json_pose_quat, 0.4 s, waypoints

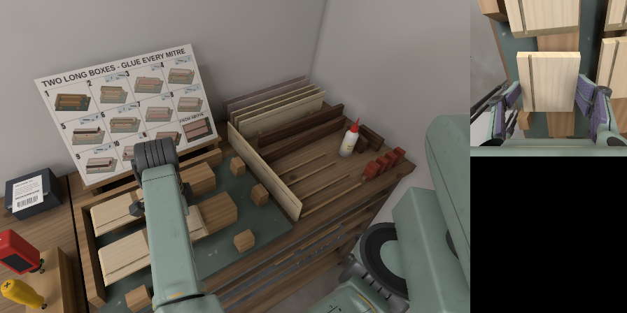R 663 -43 108, -1 -1 -100, 62 -78 0, 91. Base. Camera 445 244 693, 18 -68 -71, -97 -24 -1
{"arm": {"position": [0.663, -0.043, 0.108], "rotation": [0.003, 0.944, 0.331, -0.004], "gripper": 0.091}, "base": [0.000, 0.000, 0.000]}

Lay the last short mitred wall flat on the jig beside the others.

{"arm": {"position": [0.672, -0.037, 0.097], "rotation": [-0.001, 0.929, 0.369, 0.001], "gripper": 0.080}}
